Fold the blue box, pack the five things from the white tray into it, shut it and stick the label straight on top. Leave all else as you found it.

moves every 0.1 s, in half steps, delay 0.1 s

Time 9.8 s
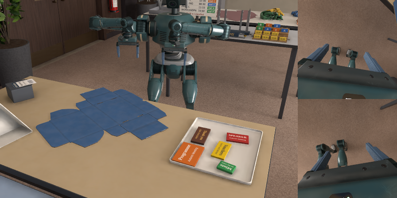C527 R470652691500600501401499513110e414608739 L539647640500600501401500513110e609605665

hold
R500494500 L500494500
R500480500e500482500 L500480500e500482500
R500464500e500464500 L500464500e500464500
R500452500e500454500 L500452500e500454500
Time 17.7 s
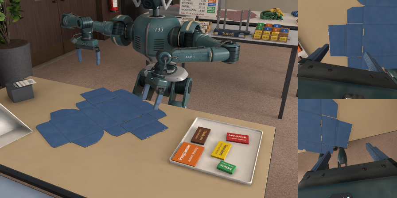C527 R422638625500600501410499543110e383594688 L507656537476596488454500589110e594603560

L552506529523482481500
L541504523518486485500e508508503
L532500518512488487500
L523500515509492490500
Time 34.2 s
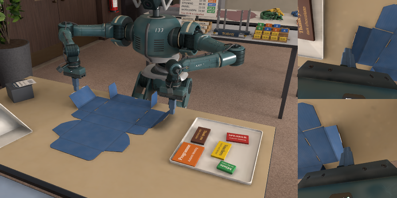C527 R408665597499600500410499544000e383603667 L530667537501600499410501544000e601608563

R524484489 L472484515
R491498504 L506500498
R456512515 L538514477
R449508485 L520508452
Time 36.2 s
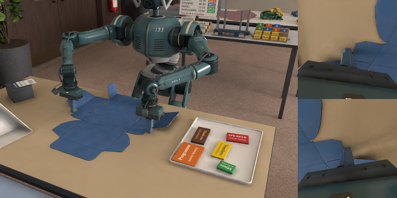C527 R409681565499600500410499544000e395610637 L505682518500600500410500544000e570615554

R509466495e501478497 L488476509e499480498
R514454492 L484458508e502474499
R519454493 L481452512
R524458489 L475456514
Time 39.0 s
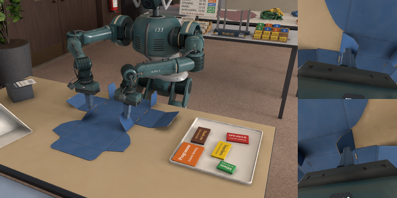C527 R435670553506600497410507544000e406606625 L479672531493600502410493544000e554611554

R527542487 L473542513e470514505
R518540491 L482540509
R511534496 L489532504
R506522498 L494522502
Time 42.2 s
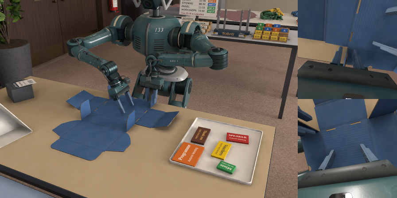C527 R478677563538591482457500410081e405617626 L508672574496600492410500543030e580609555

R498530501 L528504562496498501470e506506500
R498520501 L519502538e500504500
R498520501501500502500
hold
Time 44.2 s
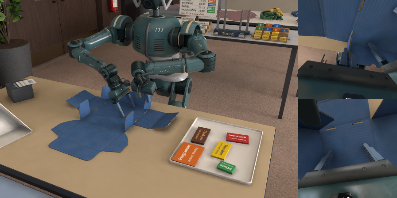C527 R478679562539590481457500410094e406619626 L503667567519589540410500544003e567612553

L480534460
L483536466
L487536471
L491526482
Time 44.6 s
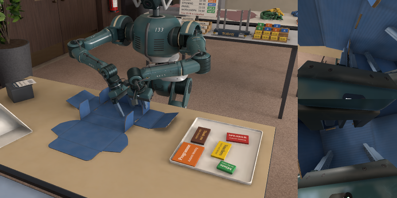C527 R478679562539590481457500410094e406619626 L499673559520590539410501543003e562613553

L494516490496498506528
hold
L496516491497500503500
L499504498
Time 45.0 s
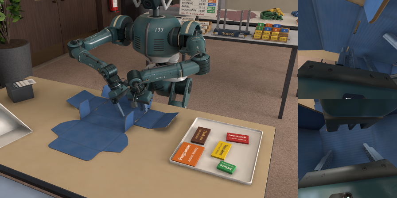C527 R478679562539590481457500410094e406619626 L499675557518591538409500542011e561615554

hold
hold
L497498493
L487484466491500504500
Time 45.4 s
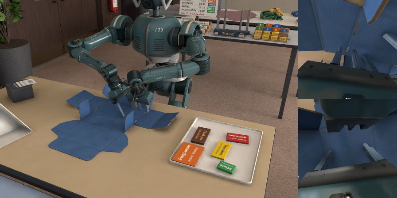C527 R478679562539590481457500410094e406619626 L499676557518591538410500543031e561615554

L476474438482500509500
L468480422476500511500
L464494417476500511500
L461500416476500511500e468488501
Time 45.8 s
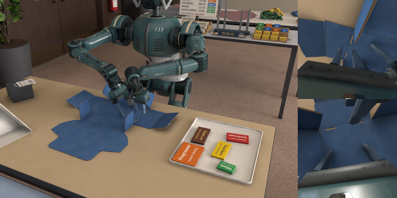C527 R478679562539590481457500410094e406619626 L493672544512596525410500543031e558612553

L460504417476500511500e465488503
L461504416476500509500
L466504423478500509470
L477502451486500508500
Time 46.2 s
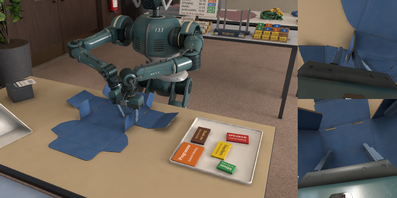C527 R478679562539590481457500410094e406619626 L485672527504599509410500543030e550610554

L490504480
L499504496498500501500
hold
hold
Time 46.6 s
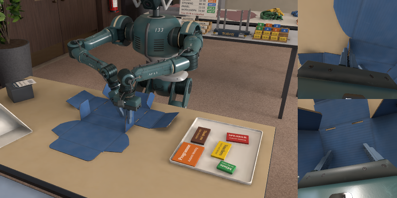C527 R478679562539590481457500410095e406619626 L482672523501600506410499544003e547610555

L506502493496498500500
L506492500479498506500
L507482508461498515500
L513476517458498518500
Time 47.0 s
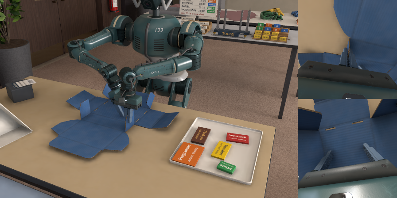C527 R478679562539590481457500410095e406619626 L482671524497600496410499544003e551610554

L516474524465498516500e570474499
L515476533480498510500e548474501
R495522504 L517478543493500505500
L518482551
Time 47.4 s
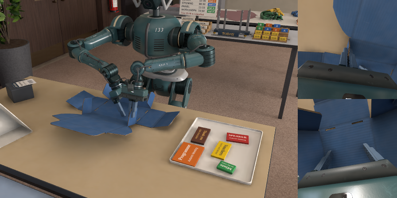C527 R479679563539590481459499409095e406619626 L486668529488596473409500542003e565605553

L520490557
L520498559
L519504559
L518514557
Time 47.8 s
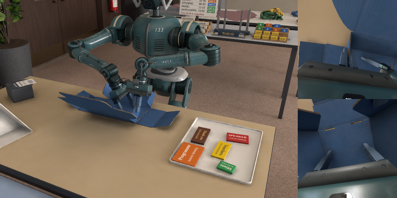C527 R479679563540590482459500409096e406619626 L491667538487595472409500542003e571604554

L517522556
L515528550
L513534546
L511540541e509512501
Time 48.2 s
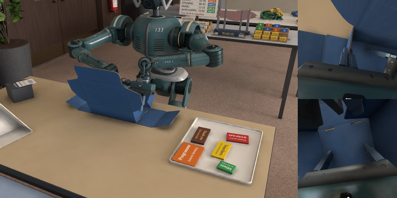C527 R479679563539590482459500409096e406619626 L494670546488595471409501541002e574606554

R490518497 L510542537
R484496504 L506534526
R476466511e482472513
R467438526503502507500e475450518
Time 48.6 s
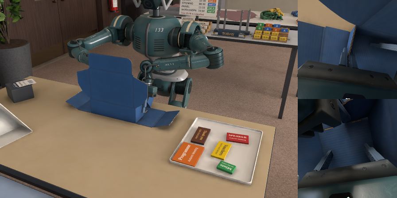C527 R477678564538591482458500409096e405619627 L496675551488595472409501542003e575608554

R457430540506502517500 L500510506506502500500
R456444558510500522500
R463458572510500522500
R468470585510500522500
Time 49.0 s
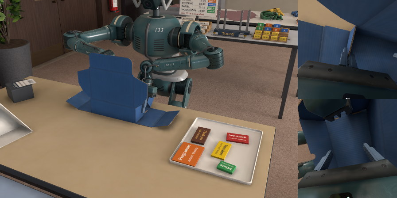C527 R470667572530594486457500410096e400608631 L496675551488595473409500542003e575608554

R474482587510500522500
R462490585511500524500e483468528
R446496577511500524500e478474536
R428500564510500522500e473480547
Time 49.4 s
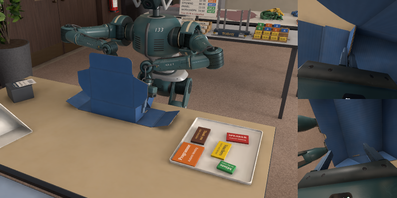C527 R462662592512599493457499410096e395601638 L496675551488595473409500542003e575608554

R421506552512500521500e473490547
R444504532510500515500e484492530
R477502513
hold
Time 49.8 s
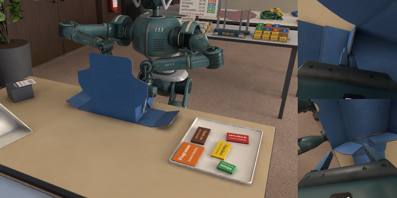C527 R450662601501600499457500410096e391598646 L496675551488595473409500542003e575608554

R500502500
hold
hold
R491496478
R482492458500498500500
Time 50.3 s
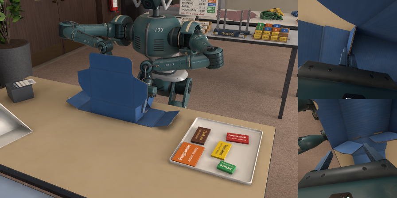C527 R449662601500600500458500409096e391598646 L496675551488595473409500542002e575608554

R481492456
R484494465500498500493
R488496468
R489498470498500501483
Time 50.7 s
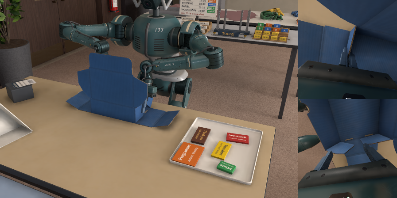C527 R445660593500600500459500409092e392598644 L496675551488595473409501542003e575608554

R489504470
R487510471500502500488
R486514469
R487516466498500501500
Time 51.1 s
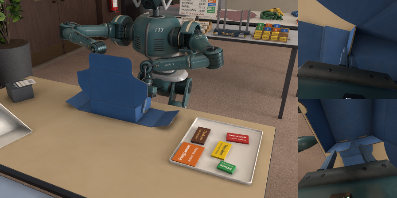C527 R443661587500600500458500409071e393598642 L496675551488595473409501542003e575608554

R489514472
R492512479
R496512489500500500500
R498514494502500499491
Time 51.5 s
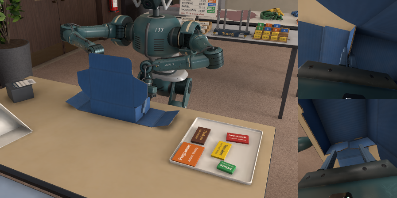C527 R441663582500600501459501409070e394600639 L496675551488596473409501542003e575608554

R499516496504500499500
R500520500506500498500e504500494 L500510506504502500520
Re501504497
hold
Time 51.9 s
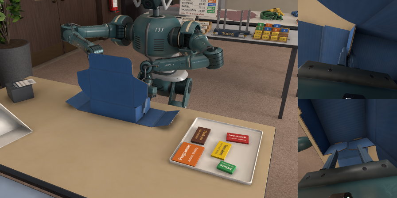C527 R441663581501600502459502409061e395599638 L496676551488596473410500543008e575608554

hold
L502496499
L504456499
L506416498
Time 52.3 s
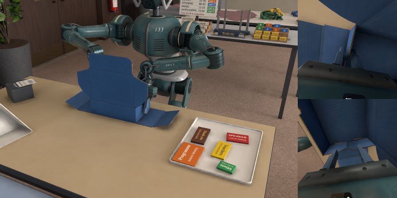C527 R441663581500600502459502409061e395600638 L496675552488596475410500543023e575608554

L506418498
L512444493
L542474486507498495500
L573494478510498494478
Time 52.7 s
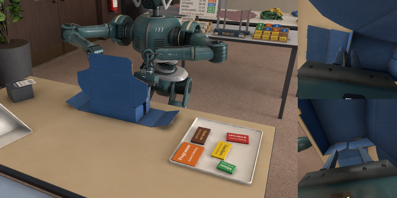C527 R441663581500600502459502409061e395600638 L498660551487596475410499543023e579602555

L586506473512500493500e578500526
L590508472514500492500e574500530
L590510472514498492500e568504532
L587514471514498492500e559508531
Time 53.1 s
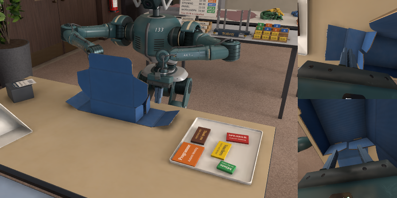C527 R441663581500600502459502409061e395600638 L517660546492599485409500542000e594601560

L580526469514500492500
L575540467514500492500
L571554466512498493500
L560556466512498493500
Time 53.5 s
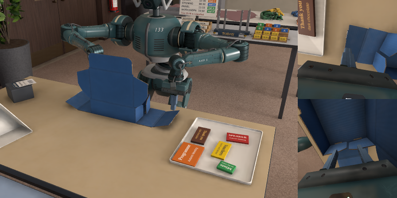C527 R441663581500600502459502409061e395600638 L534666539497600495409499542000e605604566

L536536477
L512512491
L499502498
hold
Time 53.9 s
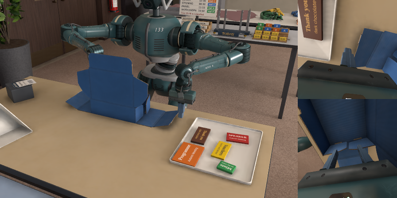C527 R441663581500600502459502409061e395600638 L541673536499600500409499541000e608607568

hold
hold
hold
L497502499
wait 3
